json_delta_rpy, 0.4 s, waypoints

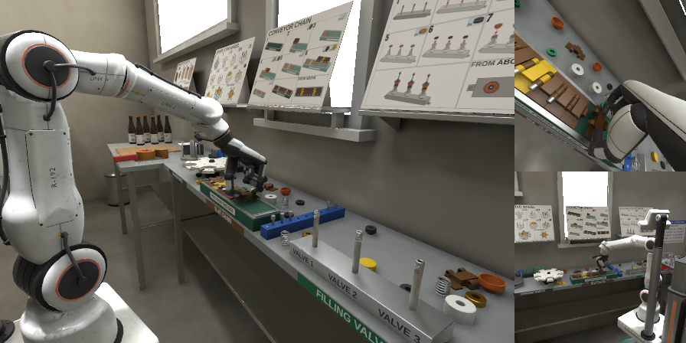R 573 12 57, -11 -18 -98, 96 -29 -6, 21, tips 24 38 155, 24 96 156, 9 64 89, -14 60 79, -31 59 72. Base. Camera -39 -573 364, 72 64 -25, 67 -75 1

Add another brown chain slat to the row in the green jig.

{"arm": {"position": {"x": 2.3, "y": 3.9, "z": -9.9}, "rotation": {"roll": 0.4, "pitch": 0.3, "yaw": 0.0}, "grip": 0.04, "thumb": {"thumb_x": 0.8, "thumb_y": 8.7, "thumb_z": -2.6}, "index": {"index_x": 1.0, "index_y": -8.0, "index_z": -3.0}, "middle": {"middle_x": 0.0, "middle_y": 0.0, "middle_z": -0.1}, "ring": {"ring_x": -0.2, "ring_y": 0.4, "ring_z": -0.3}, "little": {"little_x": 0.6, "little_y": 0.0, "little_z": -0.1}}, "base": {"forward": 0.0, "left": 0.1, "turn_left": 0.0}}
